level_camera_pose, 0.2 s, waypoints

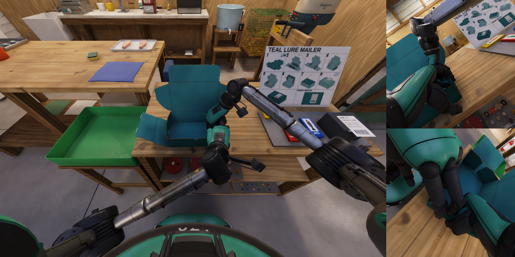R 118 466 379, 31 95 3, -95 31 -9, 5, tips 15 37 123, 22 57 123, 5 57 123, -10 44 57, -22 42 51. L 119 428 292, 19 90 38, -14 41 -90, 80, tips 15 0 124, 24 -94 126, 7 -98 124, -10 -40 66, -22 -39 60. Base. Head 0 46. Camera 496, 0 77 64, 100 0 0
R530617345531595503405531491005t500500500i500500500m500500500r500500500l500500500 L530607323519590538486541410080t500500500i500500500m500500500r500500500l500500500 B500500500 E500500

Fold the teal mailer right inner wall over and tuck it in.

R529617345529596502405530491000t501530485i499492497m500492496r500500499 L530610323518592534486537408065t500499500i499501500m499508503
